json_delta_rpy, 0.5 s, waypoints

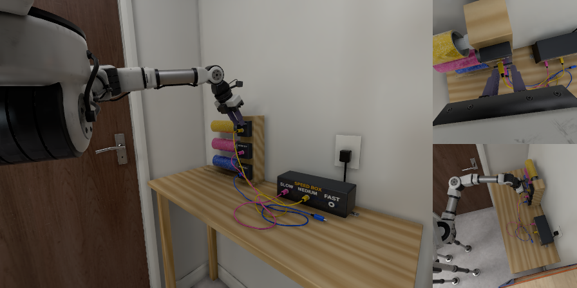R 896 111 296, 56 -13 -82, -20 -98 2, 26. Base. Camera 190 -327 345, 77 62 -16, 62 -78 -4

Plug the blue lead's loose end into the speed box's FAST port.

{"arm": {"position": {"x": -41.0, "y": -103.0, "z": -17.1}, "rotation": {"roll": 0.4, "pitch": -0.3, "yaw": -17.4}}, "base": {"forward": 0.1, "left": 0.0, "turn_left": 0.0}}
